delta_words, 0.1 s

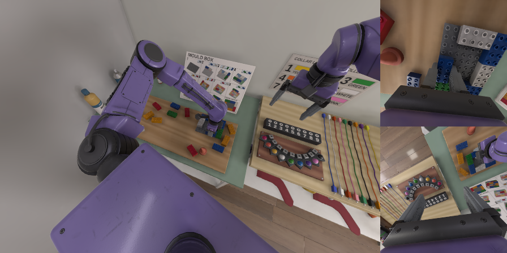R 344 348 283, 0 100 0, -79 0 62, 94. L 125 663 358, 0 100 0, 38 0 92, 31. Base. Head 38 59. Camera 703, 0 86 51, 100 0 0

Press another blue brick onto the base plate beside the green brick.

R away 1 L down 12 close 31 B500500500
